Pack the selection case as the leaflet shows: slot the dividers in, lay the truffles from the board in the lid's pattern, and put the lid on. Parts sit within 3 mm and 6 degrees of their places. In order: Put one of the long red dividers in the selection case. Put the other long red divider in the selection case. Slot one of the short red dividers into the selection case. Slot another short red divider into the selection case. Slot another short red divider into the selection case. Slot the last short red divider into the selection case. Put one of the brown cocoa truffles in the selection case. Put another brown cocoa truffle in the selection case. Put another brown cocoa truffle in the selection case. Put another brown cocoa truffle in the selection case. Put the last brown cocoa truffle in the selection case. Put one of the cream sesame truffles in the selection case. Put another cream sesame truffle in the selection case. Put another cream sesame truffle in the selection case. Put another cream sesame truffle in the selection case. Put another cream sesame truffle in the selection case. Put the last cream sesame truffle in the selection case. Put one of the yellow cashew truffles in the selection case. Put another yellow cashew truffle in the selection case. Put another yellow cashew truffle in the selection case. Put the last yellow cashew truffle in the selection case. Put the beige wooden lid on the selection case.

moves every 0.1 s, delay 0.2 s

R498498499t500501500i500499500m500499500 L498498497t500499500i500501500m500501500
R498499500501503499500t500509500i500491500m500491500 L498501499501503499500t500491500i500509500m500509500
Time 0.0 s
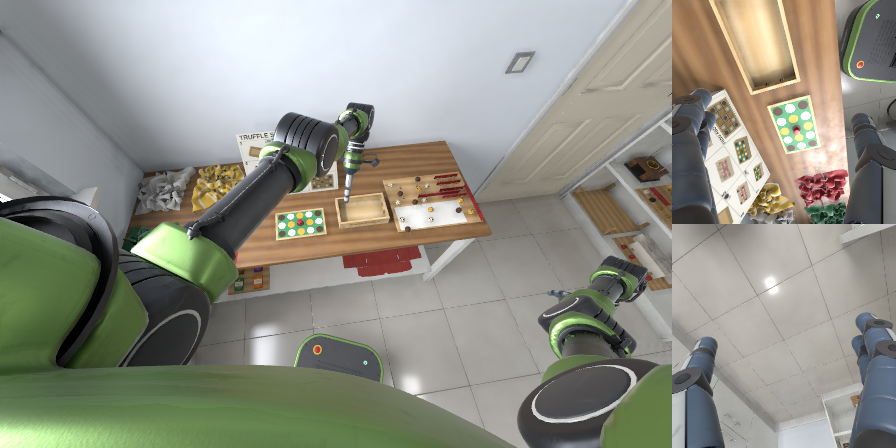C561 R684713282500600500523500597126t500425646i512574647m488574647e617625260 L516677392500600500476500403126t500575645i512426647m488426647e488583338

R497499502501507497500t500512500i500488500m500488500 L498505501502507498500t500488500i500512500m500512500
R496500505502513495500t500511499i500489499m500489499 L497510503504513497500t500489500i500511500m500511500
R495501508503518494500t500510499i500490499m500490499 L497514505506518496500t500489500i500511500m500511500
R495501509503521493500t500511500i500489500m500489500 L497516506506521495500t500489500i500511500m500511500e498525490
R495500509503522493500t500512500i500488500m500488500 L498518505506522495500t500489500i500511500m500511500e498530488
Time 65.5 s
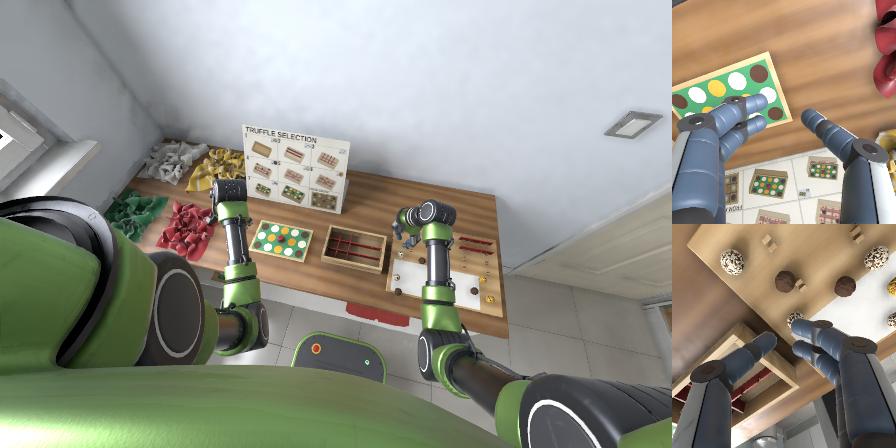C561 R566700346506600492563490423014t500484645i512515647m488515646e562651251 L418689359500600500420500560032t500525645i512476646m488476647e449653266

R565500497500523499500
R565500497500523499500
R565500498500524499500
R565499498500524499500
R565499498500524499500
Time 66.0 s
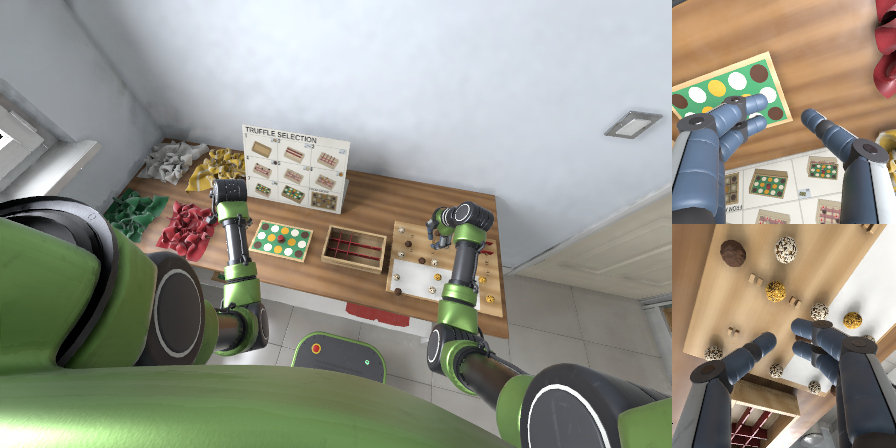C561 R593700345503600491534490406014t500484645i512515647m488515646e567650253 L418689359500600500420500560032t500525645i512476646m488476647e449653266

R565499498500524499500
R564500498500524499500
R562502498500523499500
R557505497500521500500
R543510498500515499500
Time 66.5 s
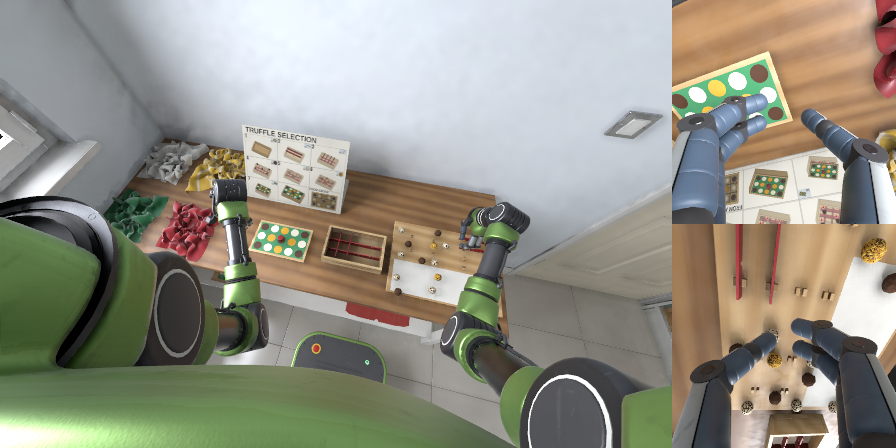C561 R620700345499599490499490401014t500484645i512515647m488515646e576647258 L418689359500600500420500560032t500525645i512476646m488476647e449653266

R527514498500510499500
R513512498
hold
hold
hold
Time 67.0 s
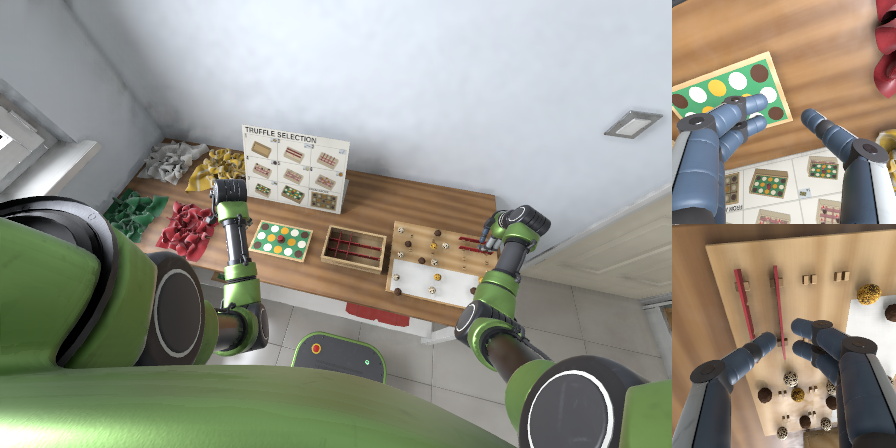C561 R637705344497599490478489403014t500484645i512515647m488515646e583643263 L418689359500600500420500560032t500525645i512476646m488476647e449653266

hold
R499507499
R499515499
R498522498
R499524498
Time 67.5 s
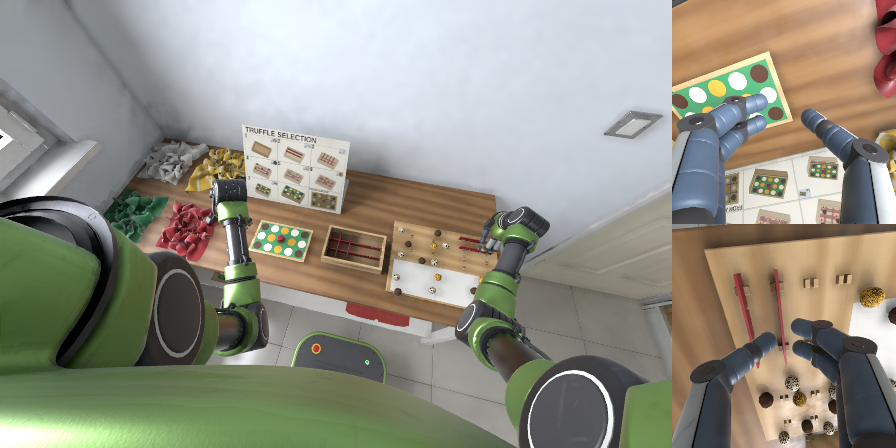C561 R637707344498599490477489403014t500484645i512515647m488515646e583643263 L418689359500600500420500560032t500525645i512476646m488476647e449653266

R499521498
R499515499
R499509499
hold
hold
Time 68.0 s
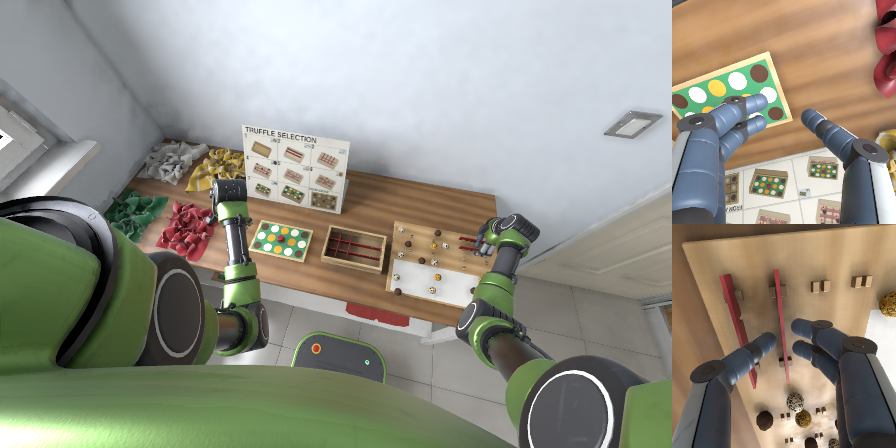C561 R637715344497599490477489403014t500484645i512515647m488515646e584643263 L418689359500600500420500560032t500525645i512476646m488476647e449653266

Rt500503500i500495499m500496500
Rt500504500i500494499
R500499499i500495500m500496500
Rt500504500i500496500m500495500
Rt500504500i500496500
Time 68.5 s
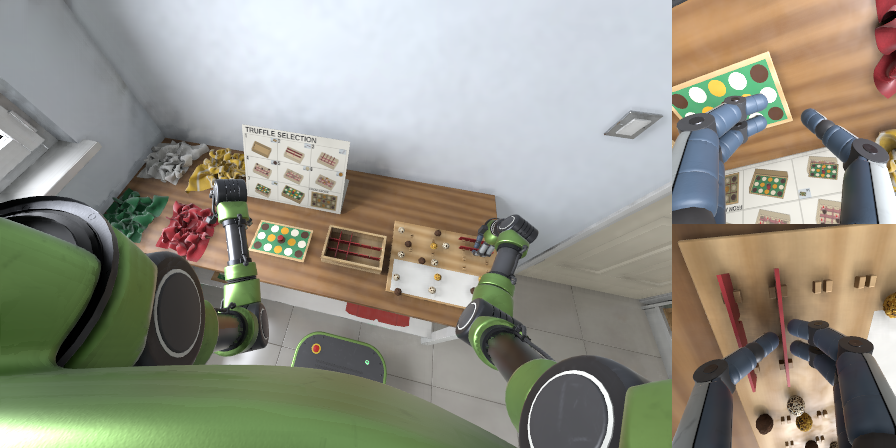C561 R637716344498599490477490403007t500487645i512511646m488512646e584643263 L418689359500600500420500560032t500525645i512476646m488476647e449653266

Rt500504500i500495500m500495500
Rt500502500m500495500
Rt500503499i500498499m500498499
Rt500507496i500496497m500496497
Rt500510495i500493496m500494496
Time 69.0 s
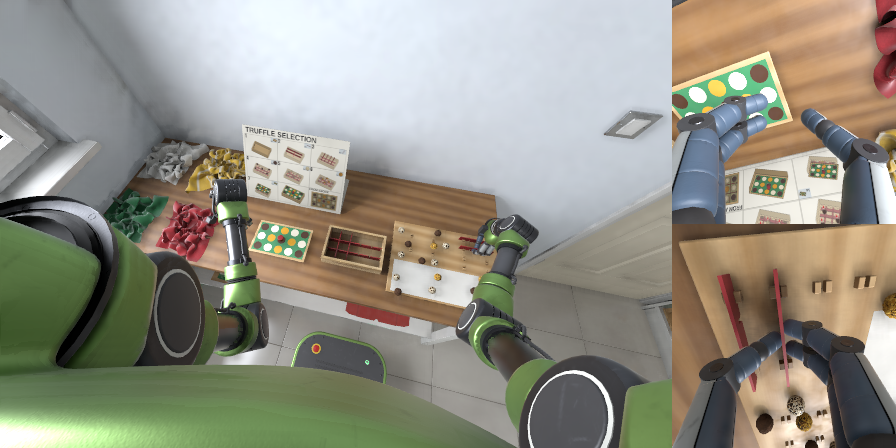C561 R637716344498599490477490403000t500490646i512507647m488507647e584643263 L418689359500600500420500560032t500525645i512476646m488476647e449653266

Rm500493497
Ri500492497
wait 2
R500491499
R499480499
R497465499500499500500
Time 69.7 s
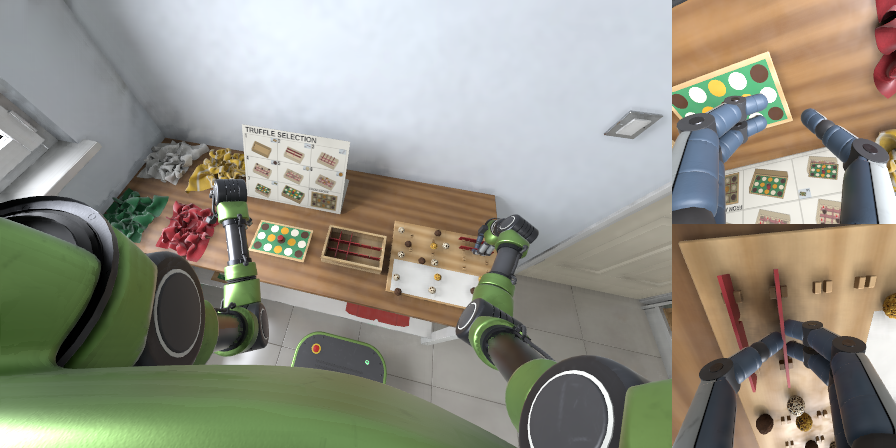C561 R637716344498599490477490403000t500492644i512507646m488507646e584643263 L418689359500600500420500560032t500525645i512476646m488476647e449653266

R491455499500497500500
R475459499500491499500
R459472499500484499500
R446486499499479499500
R442493499499477499500
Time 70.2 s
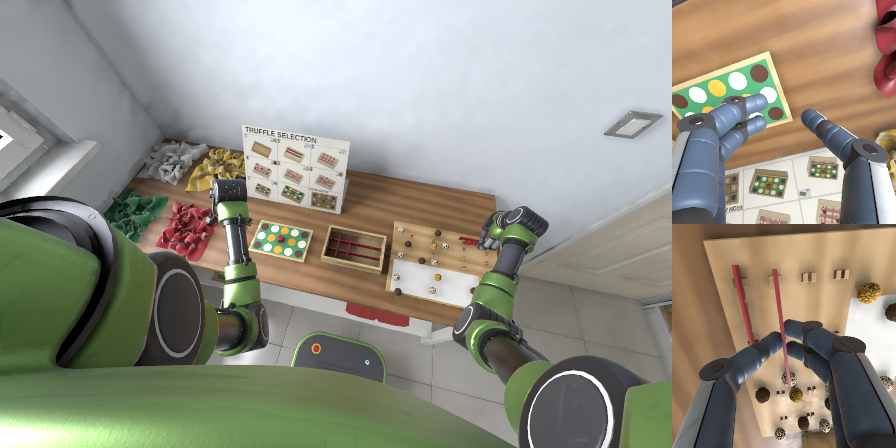C561 R634703344499600490481490402000t500492644i512507646m488507646e581644261 L418689359500600500420500560032t500525645i512476646m488476647e449653266

R441497499500476499500
R441499499500476499500
R441500499500476499500
R441500498500477499500
R441499498501477499500
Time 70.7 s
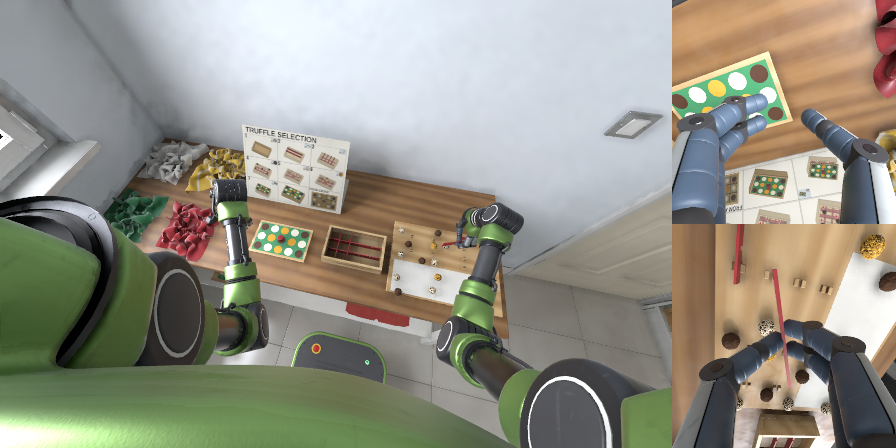C561 R611699344504599490513490401000t500492644i512507646m488507646e572649255 L418689359500600500420500560032t500525645i512476646m488476647e449653266

R441500498501477499500
R441499499501476499500
R442499499501476499500
R442500498501476499500
R441500499501476499500
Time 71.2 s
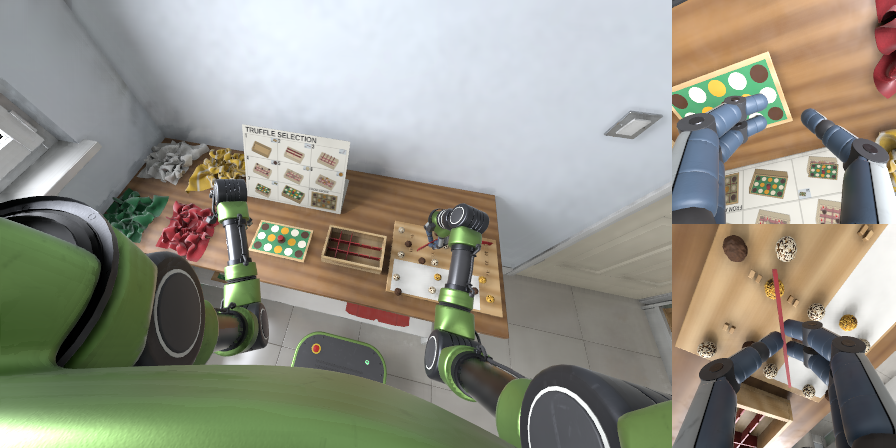C561 R586699344510599493545490411000t500492644i512507646m488507646e565651249 L418689359500600500420500560032t500525645i512476646m488476647e449653266

R441500499501476499500
R441499498501477499500
R442499498502477500500
R442499498502477500500
R442499498502476500500
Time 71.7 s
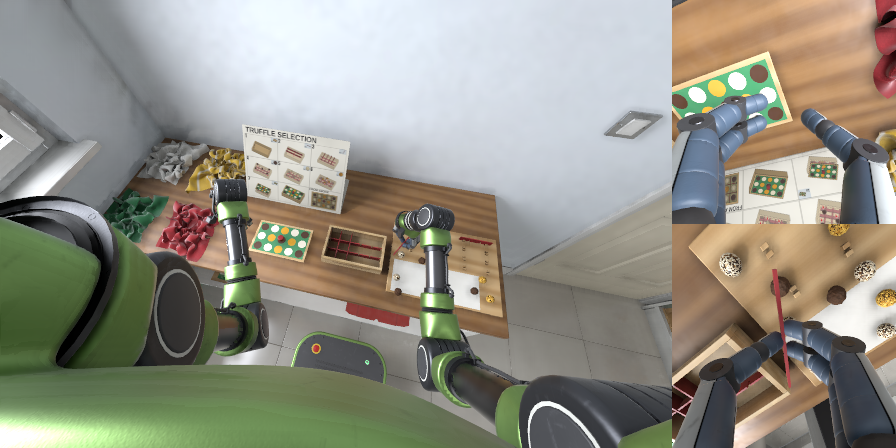C561 R561700344514599499573489432000t500492644i512507646m488507646e560651247 L418689359500600500420500560032t500525645i512476646m488476647e449653266

R442500498501476500500
R444500498501477500500
R448501499501479500500
R459504499502483500500
R471506499501488501500
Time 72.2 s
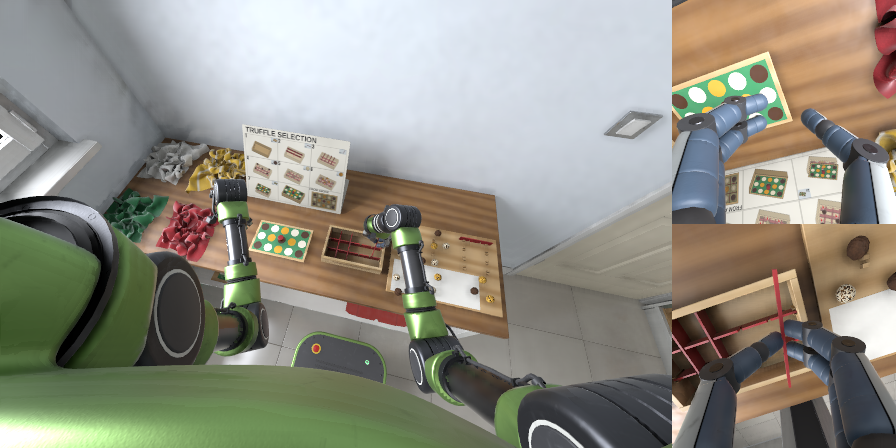C561 R537700344514599506591489460000t500492644i512507646m488507646e556651248 L418689359500600500420500560032t500525645i512476646m488476647e449653266

R484506498
R493503499500497501500
hold
hold
hold
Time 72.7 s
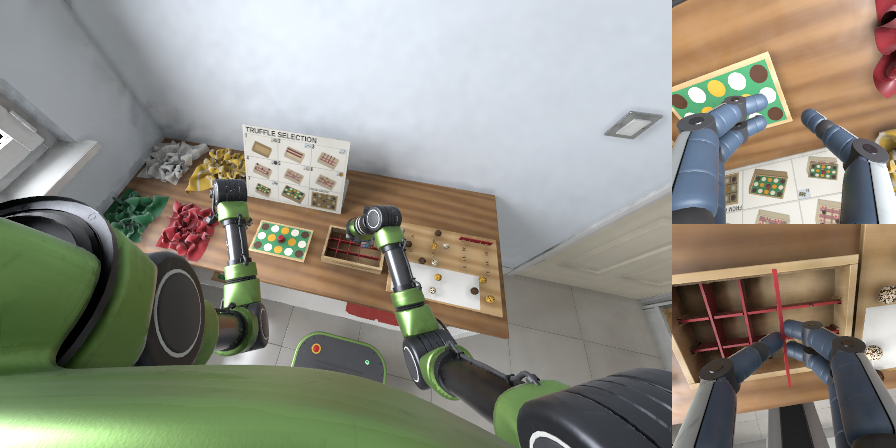C561 R525702344513599509596489476000t500492644i512507646m488507646e554651250 L418689359500600500420500560032t500525645i512476646m488476647e449653266

R501503499501501500500
R501507499501502499500
R501511498
R500512498
R500511496
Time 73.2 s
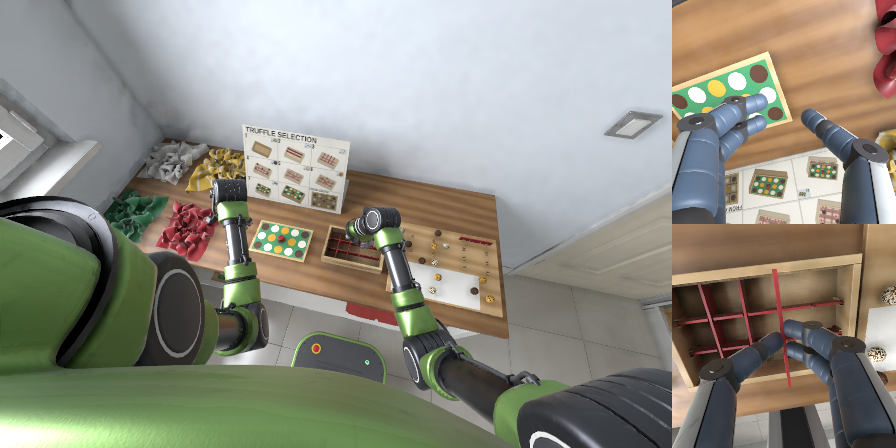C561 R525703344514599510596489475000t500492644i512507646m488507646e554651250 L418689359500600500420500560032t500525645i512476646m488476647e449653266

R500510495
R500510496499500501500
R500510498497500501500
R501511501493500502500
R501512503489500502500
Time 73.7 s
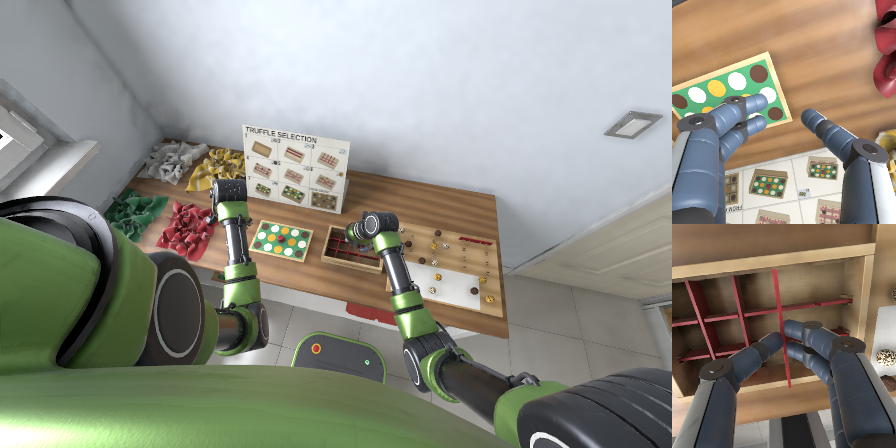C561 R525708343514599509596489475000t500492644i512507646m488507646e554651249 L418689359500600500420500560032t500525645i512476646m488476647e449653266

R501513503491500502500
R501513501
R501513500
R501511499
R501508499t500507497i500492496m500492496
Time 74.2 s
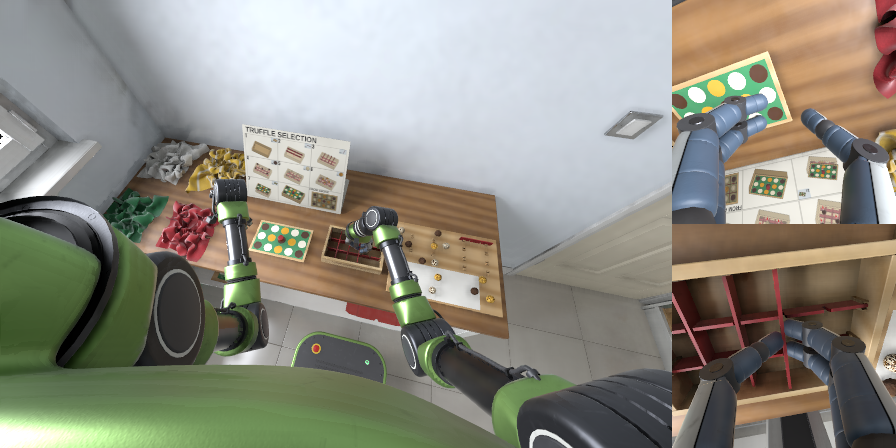C561 R525714344511599498596489476000t500492644i512507646m488507646e553649256 L418689359500600500420500560032t500525645i512476646m488476647e449653265

hold
hold
hold
hold
R501499499500500500500
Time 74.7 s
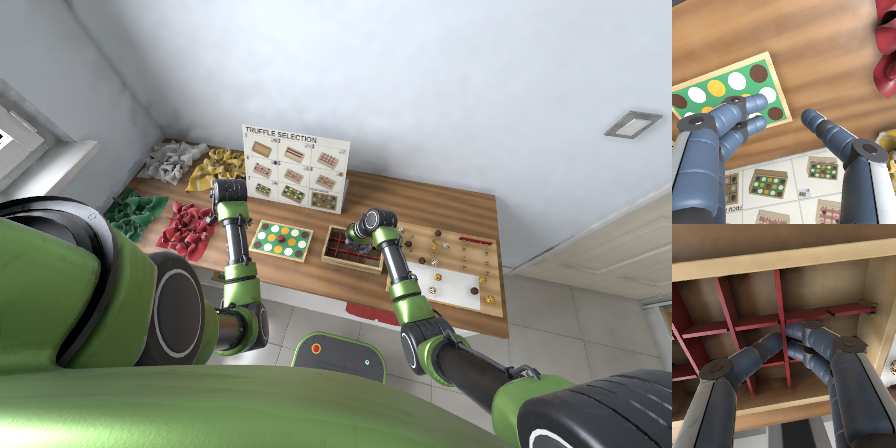C561 R525716344511599498596489476000t500492644i512507646m488507646e553649256 L418689359500600500420500560032t500525645i512476646m488476647e449653266

hold
hold
hold
hold
Rt500504499i500493497m500494498
R500500499t500501499i500498499m500498499
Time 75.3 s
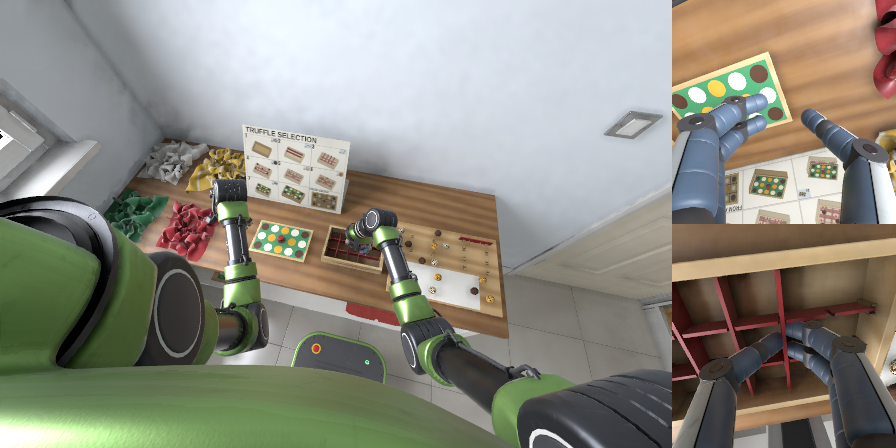C561 R525716344511599498596489476000t500492644i512507646m488507646e553649257 L418689359500600500420500560032t500525645i512476646m488476647e449653266

Rt500499500i500501500m500501500
Rt500498500i500503500m500502500
Rt500497500i500504500m500503500
Ri500503500
Rt500499500m500502500
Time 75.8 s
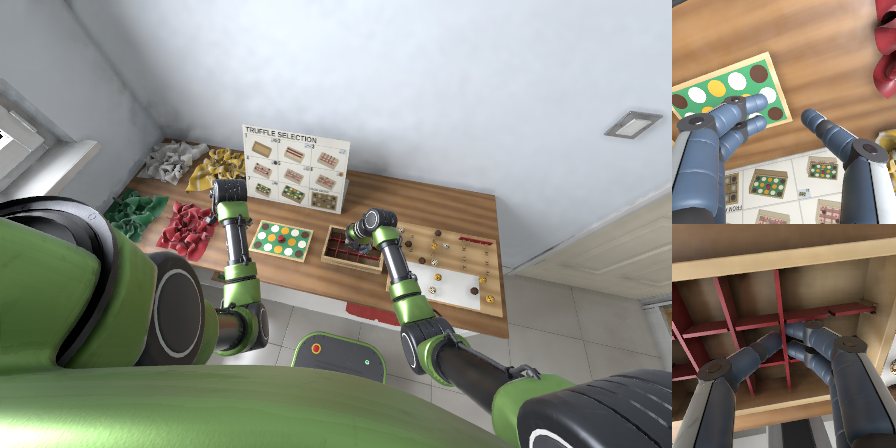C561 R525716344511599498596489476002t500490644i512509646m488509646e553649257 L418689359500600500420500560032t500525645i512476646m488476647e449653266

hold
R501497499i500502500
R501490499
R502480499t500499500i500503500m500502500
R505465499500502500500
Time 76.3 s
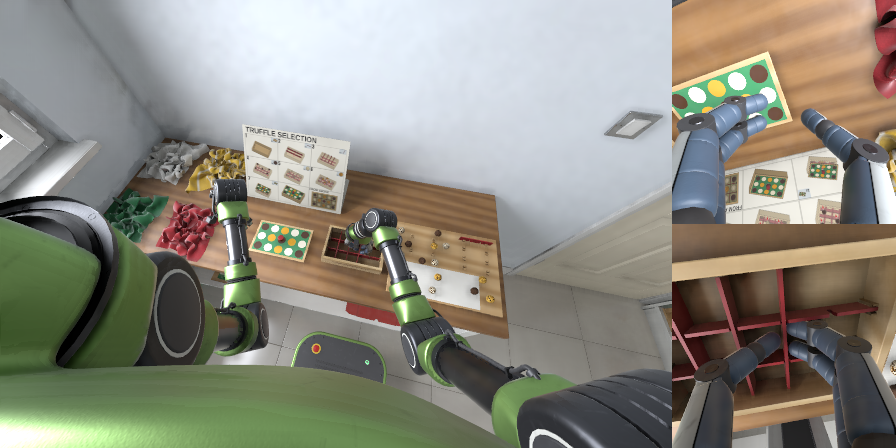C561 R525716344511599498596489476006t500488644i512511646m488511646e553649257 L418689359500600500420500560032t500525645i512476646m488476647e449653266

R511456500500504500500i500503500
R527462501500511500500t500498500i500502500m500502500
R544475503500517500500t500497501i500501500
R556488503499521500500
R560495504500523500500
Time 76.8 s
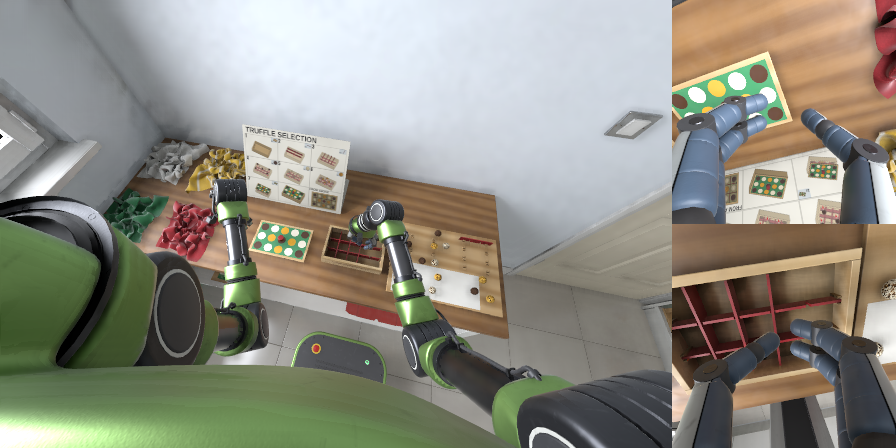C561 R528703344511599498595489471010t500487644i512515646m488513646e554649255 L418689359500600500420500560032t500525645i512476646m488476647e449653266

R561498505500523500500
R561499505500524500500t500499500
R561499504500524500500
R561500504500524500500
R561500504500523499500
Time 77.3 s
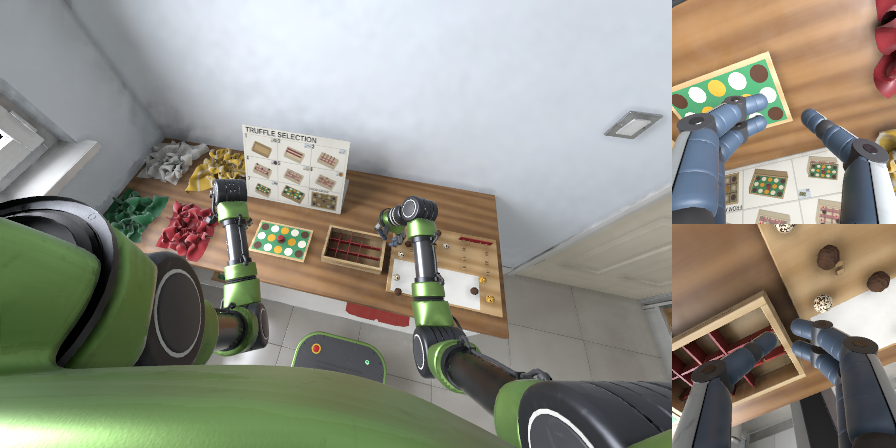C561 R552700346509599494581489442013t500484645i512515646m488514646e559650253 L418689359500600500420500560032t500525645i512476646m488476647e449653266

R561500504500523499500
R561499505500523499500
R561499505500523500500
R560499505501524500500
R561499504501524499500
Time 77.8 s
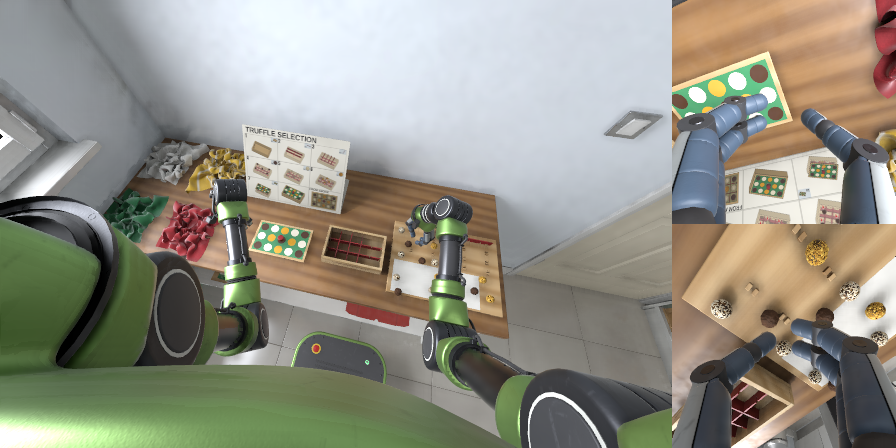C561 R578700349506599491557489418014t500484645i512515646m488514646e565649255 L418689359500600500420500560032t500525645i512476646m488476647e449653266

R561499504500524499500
R561499504500523499500
R560499504500523500500
R560499504500523500500
R560499504500523500500
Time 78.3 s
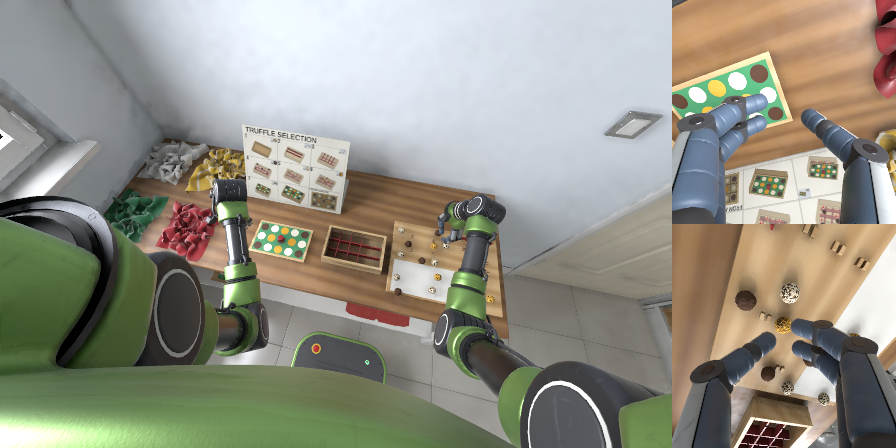C561 R604700351502599490526489404014t500484645i512515646m488514646e572647260 L418689359500600500420500560032t500525645i512476646m488476647e449653266

R560500504501523499500
R558502504501523499500
R552505503501521499500
R539510502500515499500
R524514501500509499500
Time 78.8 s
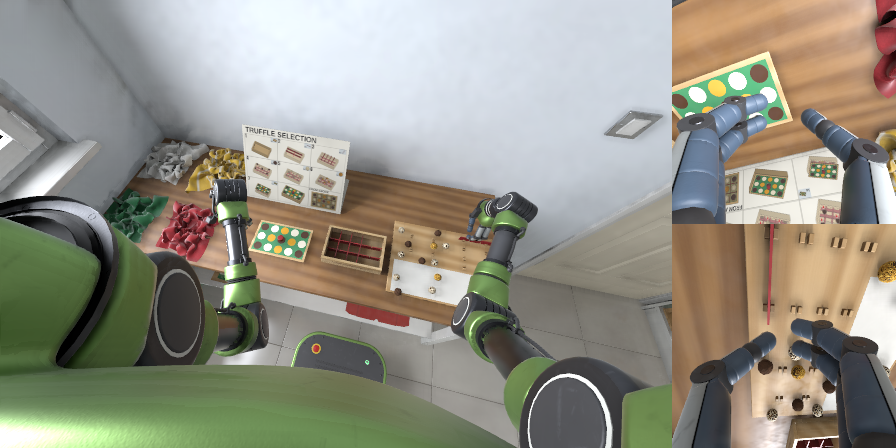C561 R628701353498599490492489401014t500484645i512515646m488514646e583641267 L418689359500600500420500560032t500525645i512476646m488476647e449653265

R511512500
hold
hold
hold
R499500499
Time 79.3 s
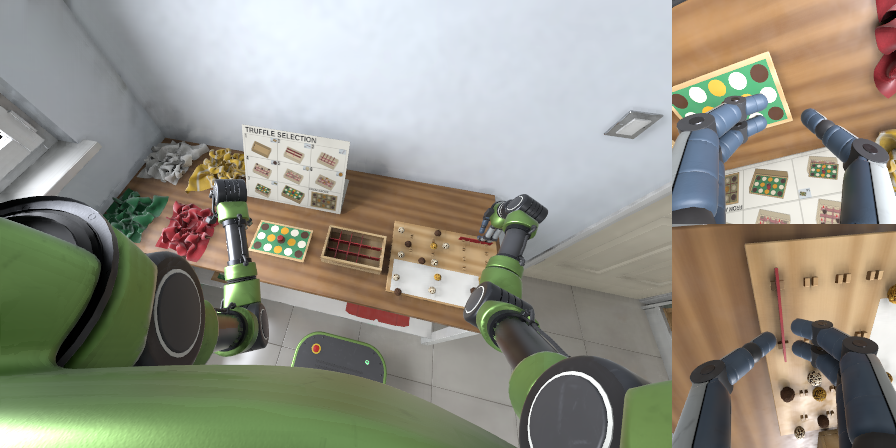C561 R639705354497599490478489403014t500484645i512515646m488514646e588638271 L418689359500600500420500560032t500525645i512476646m488476647e449653265

R499506499500501500500
R499514498
R499521498
R499524498
R499521498
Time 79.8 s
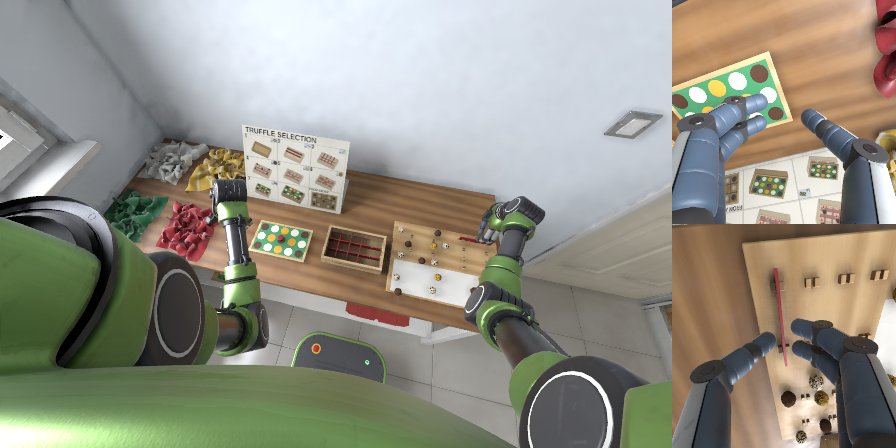C561 R639708354497599490477489403014t500484645i512515646m488514646e588638271 L418689359500600500420500560032t500525645i512476646m488476647e449653265

R500516499
hold
hold
hold
Rt500504500i500497500m500497500
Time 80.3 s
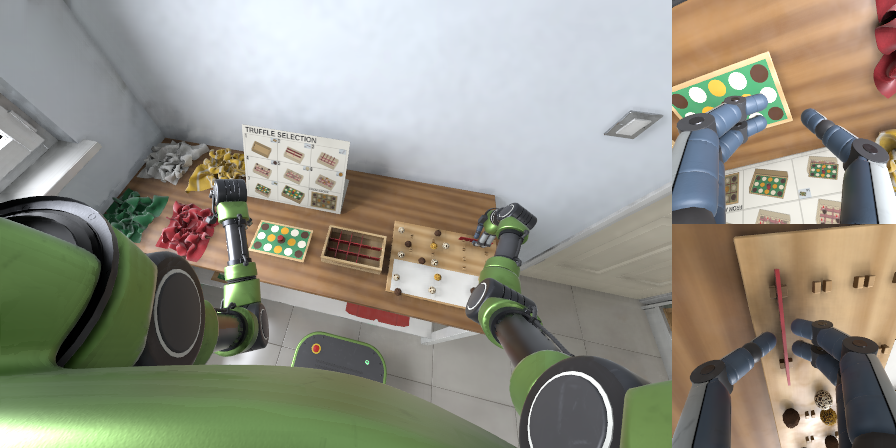C561 R639716353497599490477489403014t500484645i512515646m488514646e589636273 L418689359500600500420500560032t500525645i512476646m488476647e449653265

Ri500496500m500496500
Rt500504500i500496500
Rt500504500i500496500m500496500
Rt500504500i500496500m500496500
Rt500504500i500496500m500496500
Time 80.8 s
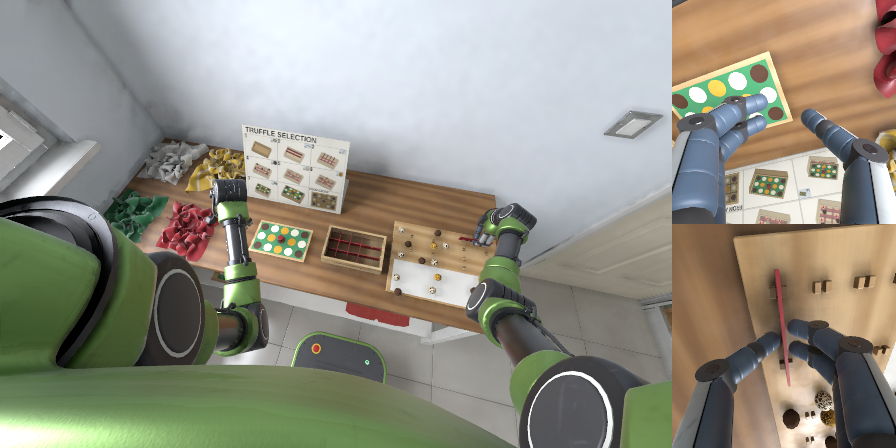C561 R639716353497599490477489403006t500488645i512511646m488511646e589636273 L418689359500600500420500560032t500525645i512476646m488476647e449653265

Rt500505500i500495500m500496500
Rt500501500i500499500m500501500
Rt500504498i500497499m500497499
R499500499t500508496i500494497m500494497
Rt500510495i500492496m500491496
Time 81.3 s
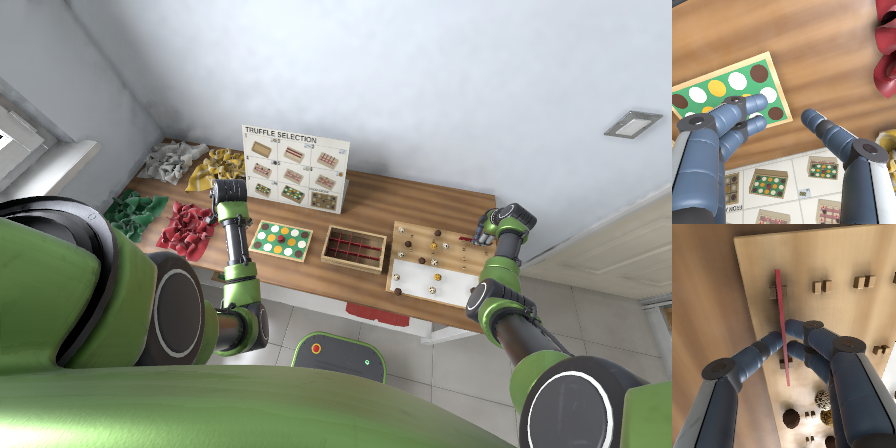C561 R639716353497599490477489403001t500491646i512509647m488509647e589636273 L418689359500600500420500560032t500525645i512476646m488476647e449653266

hold
Rt500510496i500492497
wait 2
R500491499
R499480499
R497465498500499500500
R491455497500497500500
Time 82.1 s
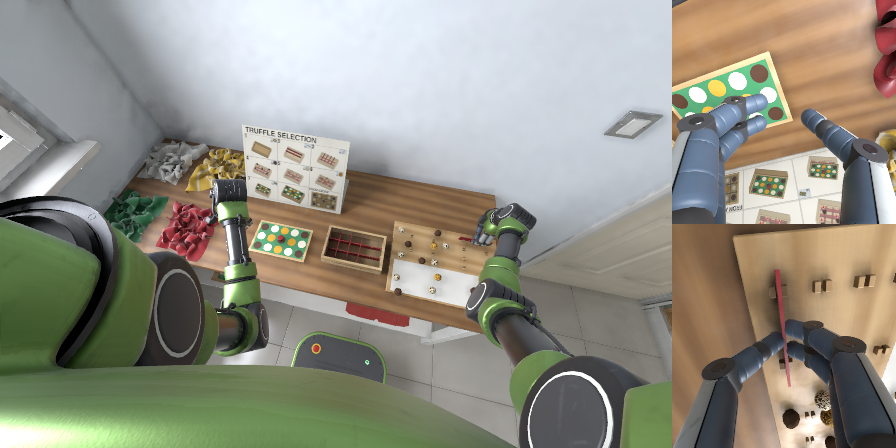C561 R639715353497599490477489403000t500493645i512508647m488508646e589637273 L418689359500600500420500560032t500525645i512476646m488476647e449653265

R477459496500490499500
R461472494500484499500
R450485494500479499500
R446493493500477499500
R445497493500476498500
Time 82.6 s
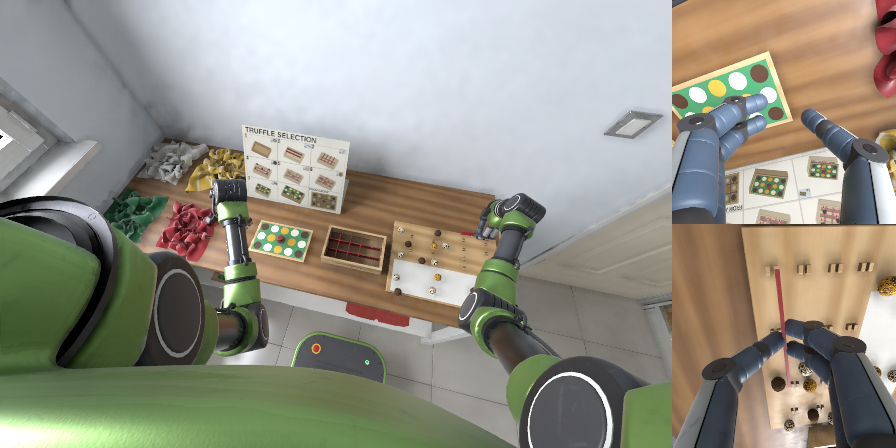C561 R633701353499600490486490401000t500493645i512508647m488508646e584641268 L418689359500600500420500560032t500525645i512476646m488476647e449653266

R445499493500476498500
R445500492500476499500
R445500492500477499500
R445500492500477499500
R445499493500477499500
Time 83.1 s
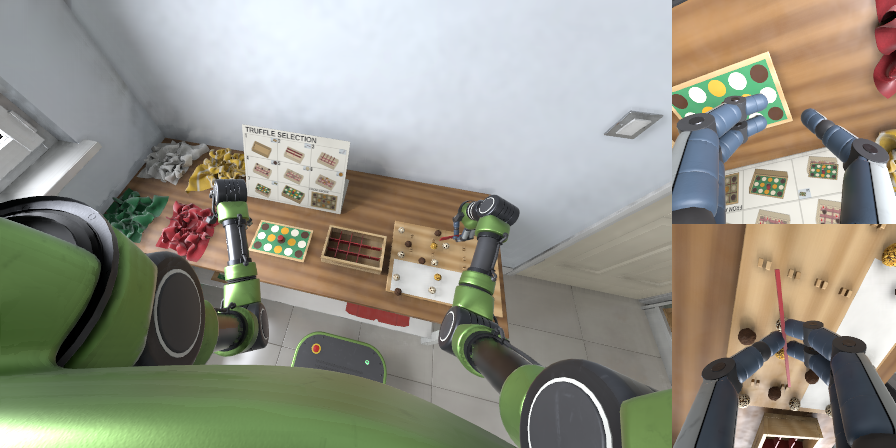C561 R610699350506599491520490402000t500493645i512508647m488508646e573647260 L418689359500600500420500560032t500525645i512476646m488476647e449653266

R446499492500476499500
R446500492501476499500
R446500492501476499500
R445500492501477499500
R445499492501477499500
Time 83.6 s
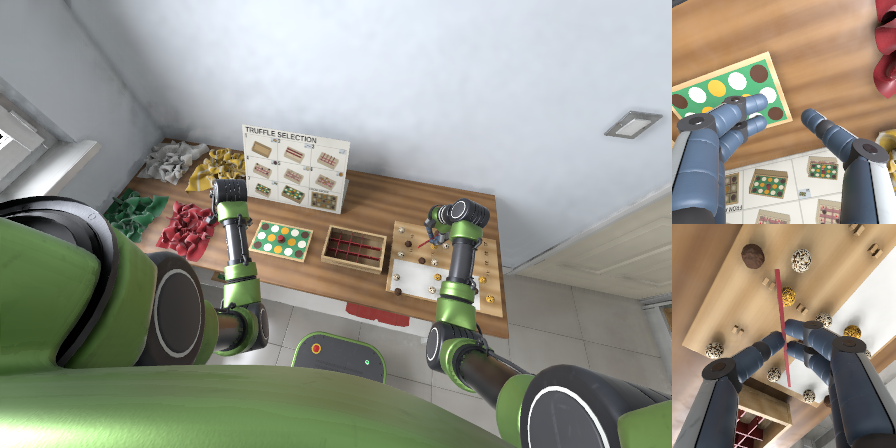C561 R587699347511599494551489415000t500493645i512508647m488508646e566650253 L418689359500600500420500560032t500525645i512476646m488476647e449653266

R446499492501477499500i500491496
R446500492501476500500
R446500492501476500500
R446499492502476500500
R446499492502477500500
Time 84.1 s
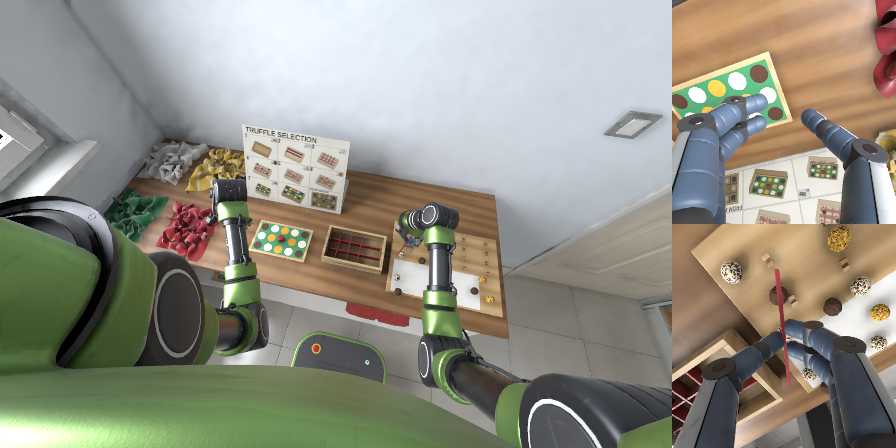C561 R564699345514599500577489437000t500493645i512508647m488508646e561651248 L418689359500600500420500560032t500525645i512476646m488476647e449653266

R448500492502478500500
R452501493501479500500
R462504494501483500500
R473506496501488500500
R484506497501493501500
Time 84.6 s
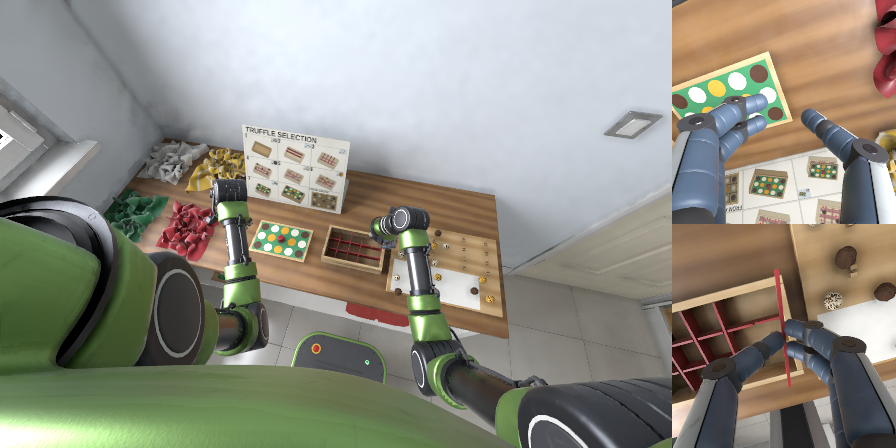C561 R542700342514599507593489465000t500493645i512508646m488508646e558652246 L418689359500600500420500560032t500525645i512476646m488476647e449653266

R493503498500497501500
hold
hold
hold
R501503499
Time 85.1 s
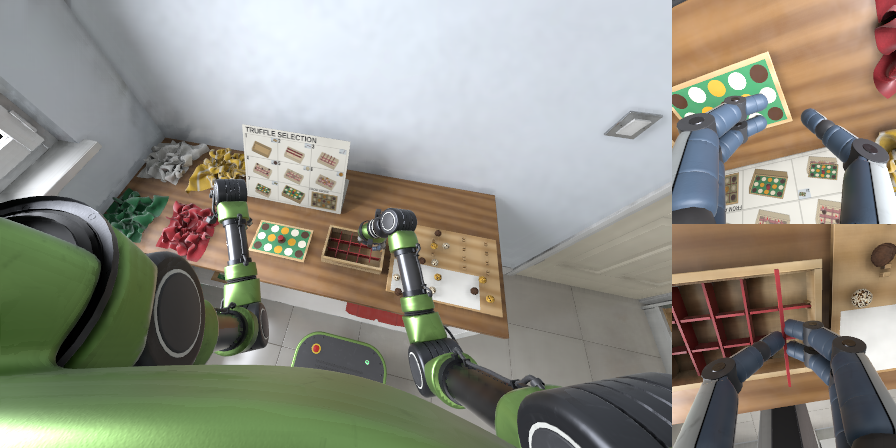C561 R535702341513599509597490476000t500493645i512508646m488508646e556652246 L418689359500600500420500560032t500525645i512476646m488476647e449653266

R501506499
R501509498
R500511498
R500511497
R499511496
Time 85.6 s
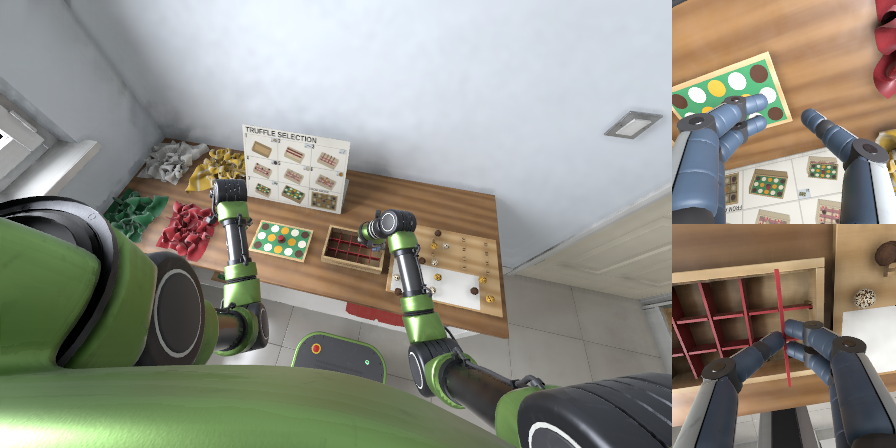C561 R535704341513599509597490476000t500493645i512508646m488508646e556652246 L418689359500600500420500560032t500525645i512476646m488476647e449653266

R500510496500500501500
R500510498498500501500
R501511501493500502500
R501512503489500503500
R501513503
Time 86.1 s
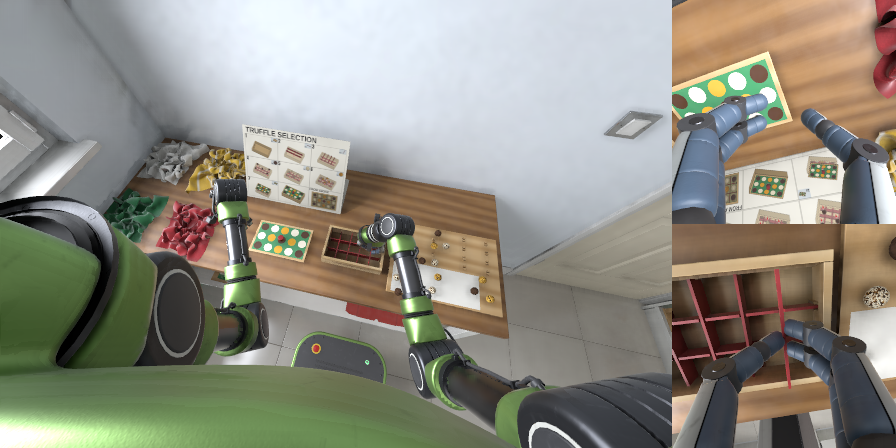C561 R535708341512599508597490476000t500493645i512508647m488508646e557652246 L418689359500600500420500560032t500525645i512476646m488476647e449653266

R501513502495500501500
R501512500
R501511499
hold
hold
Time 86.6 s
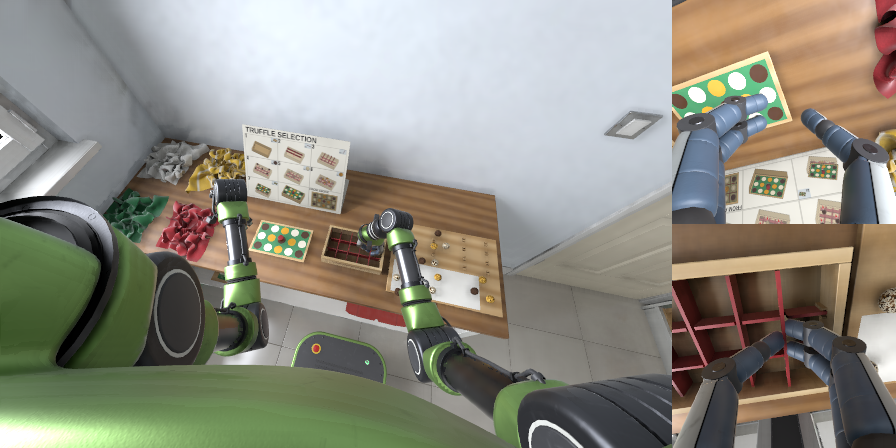C561 R535713342510599498597490477000t500493645i512508646m488508646e556650253 L418689359500600500420500560032t500525645i512476646m488476647e449653266

R501505500
hold
hold
hold
R501500500496503501500
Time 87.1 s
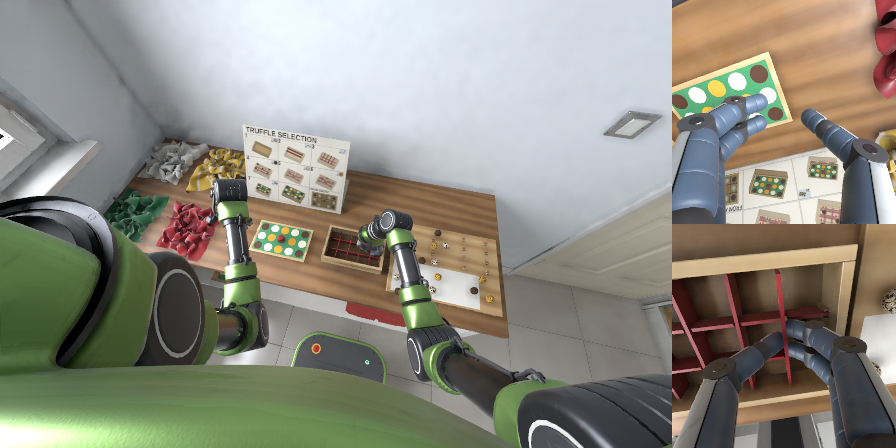C561 R535714342510599498597490477000t500493645i512508646m488508646e556650253 L418689359500600500420500560032t500525645i512476646m488476647e449653266

R502496501493505502500
R502496502490504502500
R502496502490502502500
R501499501
R501501500
R501504499
